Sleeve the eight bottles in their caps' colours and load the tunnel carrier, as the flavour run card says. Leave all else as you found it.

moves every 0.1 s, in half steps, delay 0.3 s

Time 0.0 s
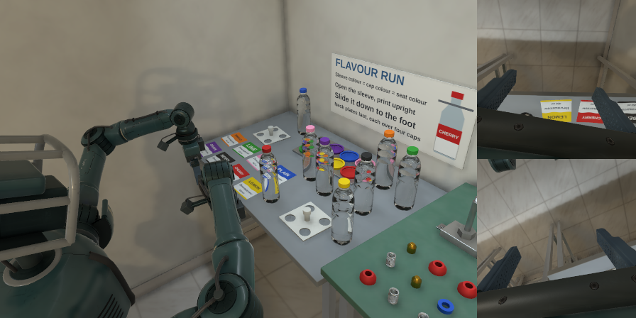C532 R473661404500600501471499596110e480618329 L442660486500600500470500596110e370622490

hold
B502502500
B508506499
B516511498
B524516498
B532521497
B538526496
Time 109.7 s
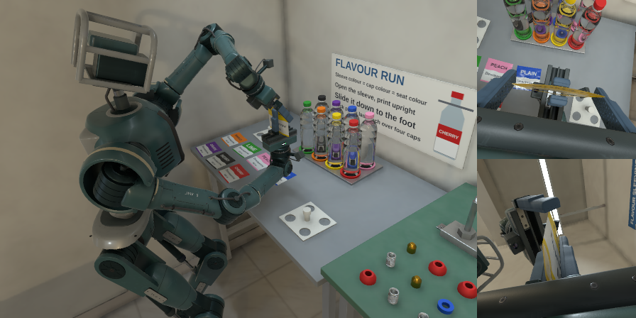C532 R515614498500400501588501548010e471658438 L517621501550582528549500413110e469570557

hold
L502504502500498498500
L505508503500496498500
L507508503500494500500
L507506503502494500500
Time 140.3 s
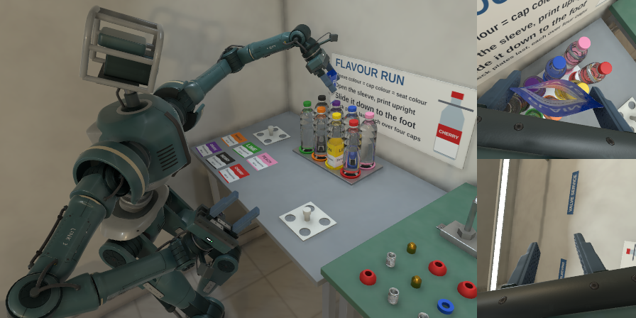C532 R488614386576435496564576496050e388627346 L573621547554582481468499405098e481600591

hold
L507502494504500499500
L514506487510500498500
L524510477518500496500
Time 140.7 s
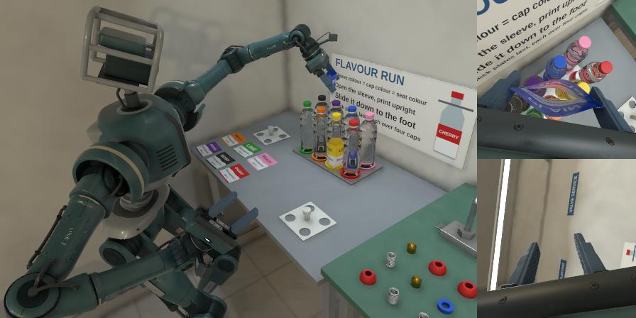C532 R488614386576435496564576496050e388627346 L572621547554582481467500406098e481600591

L533512470523500495500
L536514466527498494500
L538514465527498492500
L538512465527500492500
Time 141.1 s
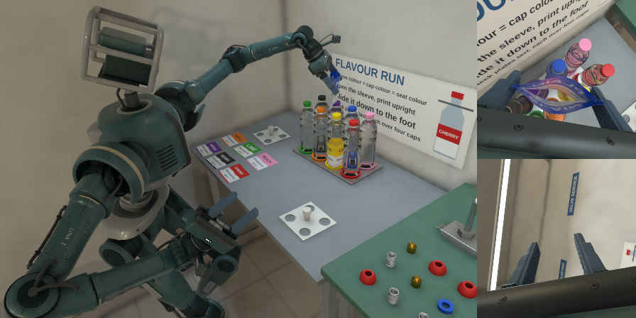C532 R488614386576435495564576496050e388627346 L576622543555582489467509406098e486598585

L536512468525500495500
L528514478520500496500
L518514488512500497500
L508514498506500499500
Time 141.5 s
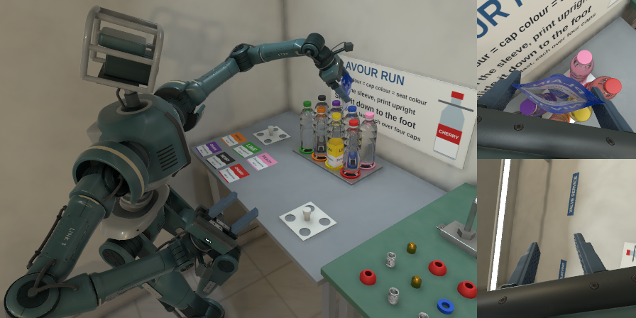C532 R488614386576435495564576496050e388627346 L585625536559580506468530410098e494595574

L503516503
L504516507496500501500
L504514509488500503494
L504512509481500506500
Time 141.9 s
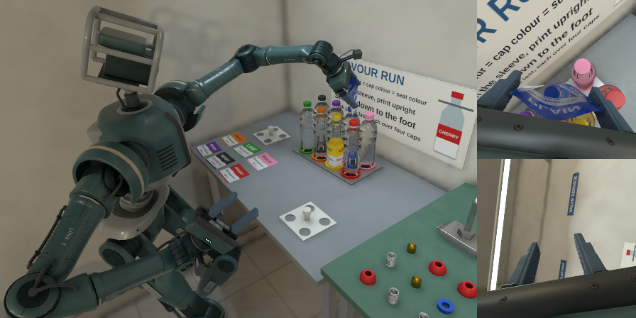C532 R488614386576435495564576496050e388627346 L588629533560579513469538413098e496595571

L503512512475500509500
L503512512472500510500
L504512511470500511500
L504514509473500510500
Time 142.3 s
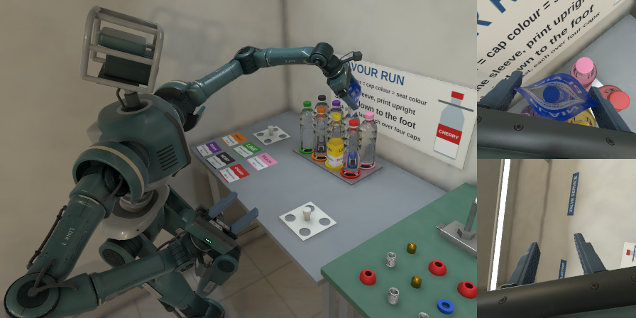C532 R488614386576435496564576496050e388627346 L589631535558581506468530410092e495597573

L504514507477500509500
L501520506487500505500
L501524504494500501494
L500530500498500500500
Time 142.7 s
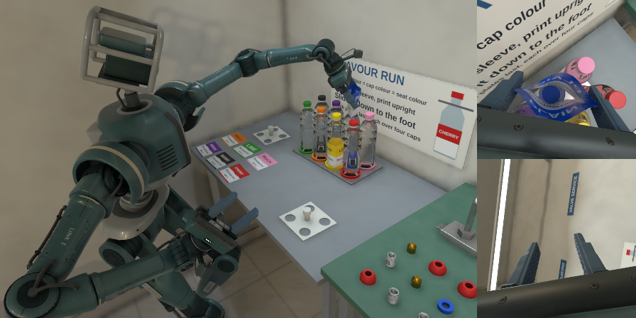C532 R488614386576435496564576496050e388627346 L590635538551585487467505406092e495601576

L500530500498500502493
L498534500501500506500
L498534500504500509490e508498488
L498534500507500515490
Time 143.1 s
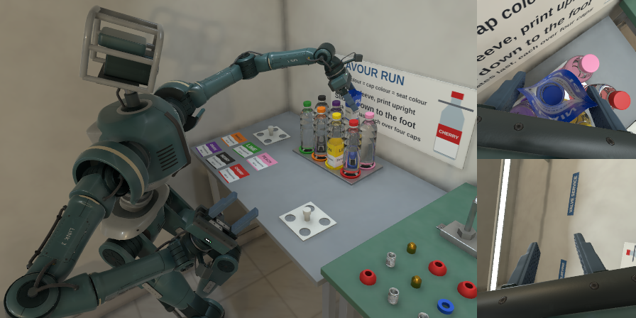C532 R488614386576435496564576496050e388627346 L590640538550585483467500406082e494604577

L498534500509500521500
L498536498507500523500
L498536500507500523497
L497534503508500519500
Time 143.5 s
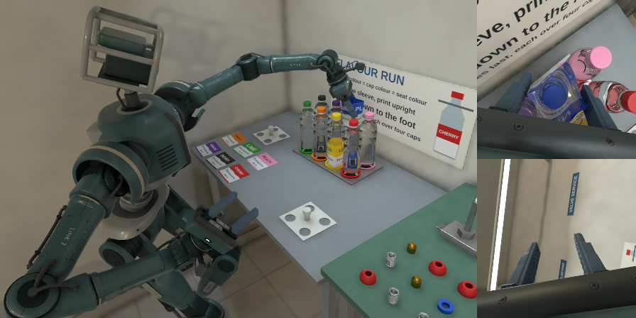C532 R488614386576435496564576496050e388627346 L590648539542590486467500406070e498604572

L496532501507500515500
L498524500504500509500
L500514500501500506523
L500506500501500504500
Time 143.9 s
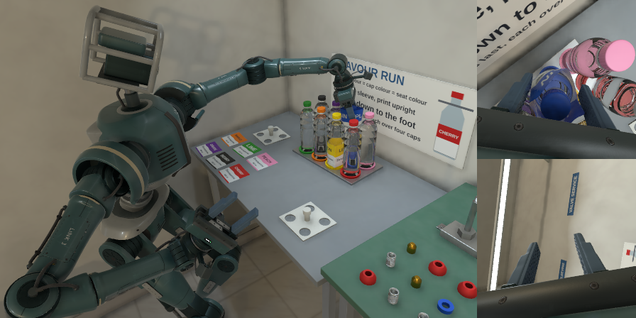C532 R488614386576435495564576496050e388627346 L589655539527596491467500406067e502606564

hold
L500500500
hold
hold
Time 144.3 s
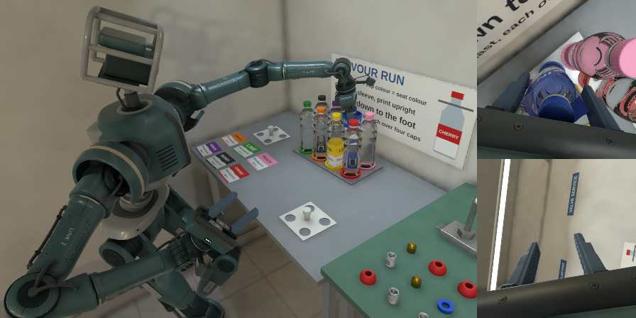C532 R488614386576435495564576496050e388627346 L589658539523597492467500406084e504607561

hold
hold
L500490500
L500478500
L500460500
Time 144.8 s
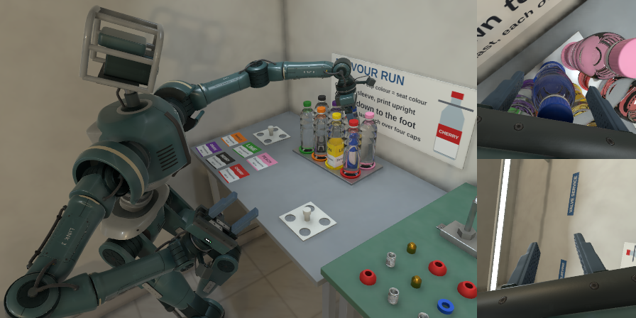C532 R488614386576435496564576496050e388627346 L589658539523597492467500406090e504607561

L500448500
L495434497
L490428492500498500520
L476432483
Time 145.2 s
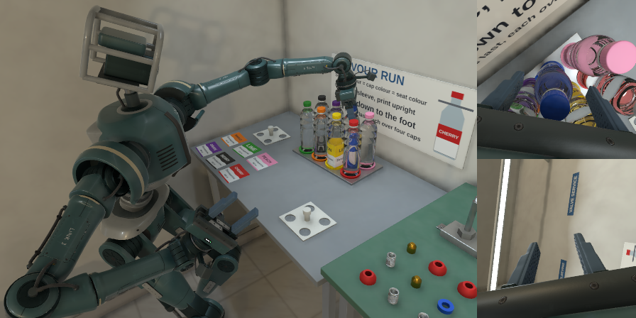C532 R488614386576435496564576496050e388627346 L589650539523597492467500406090e503604560

L462444473502498500500
L447458464502496500500
L433470455500496500500
L426482449498496500500
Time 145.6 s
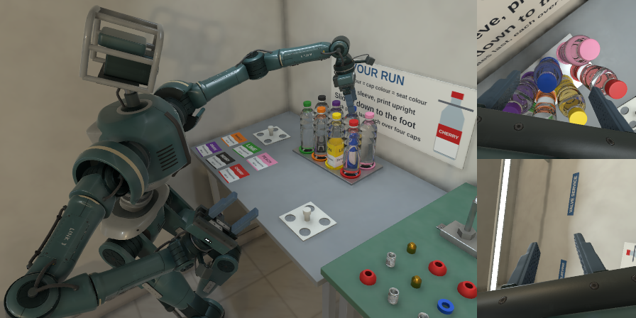C532 R488614386576435496564576496050e388627346 L584636535523597493468500405109e501597562

L423492447498494500500
L423508447
L426522449500496500500e488496519
L437542456500494502500
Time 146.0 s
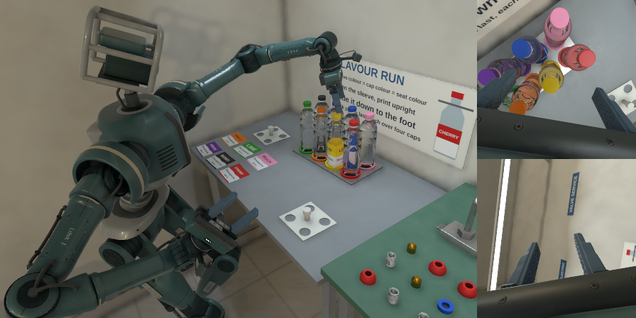C532 R488614386576435496564576496050e388627346 L568631524524597493472500404110e496594571

L445558463500494502500
L461566472
L473564481498498500500
L486548491498498500500
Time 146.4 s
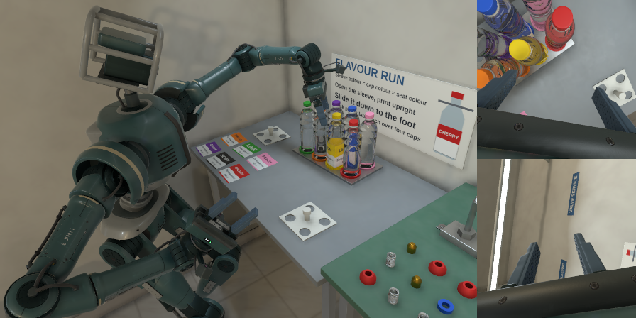C532 R488614386576435496564576496050e388627346 L554639514524597495475501403110e494595575

L493532497500498500500
L498516498
hold
hold
